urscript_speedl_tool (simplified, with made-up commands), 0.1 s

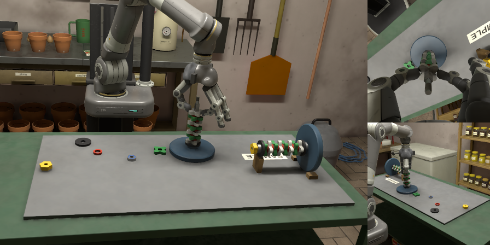R 92 548 1293, 0 100 0, 91 0 -42, 37, tips 0 -32 158, 30 101 173, 0 28 160, -30 102 173. Base. Camera 713, 4 41 91, 100 -9 0

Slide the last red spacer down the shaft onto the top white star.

speedl(in_tool([0.028, 0.002, -0.040, 0.00, 0.00, 0.00]), a=5)
rq_move(191)
set_thumb([0.000, 0.000, 0.000])
set_index([0.000, 0.019, -0.009])
set_middle([0.000, 0.000, 0.000])
set_ring([0.000, 0.037, -0.029])
set_base([0.000, 0.000, 0.00])
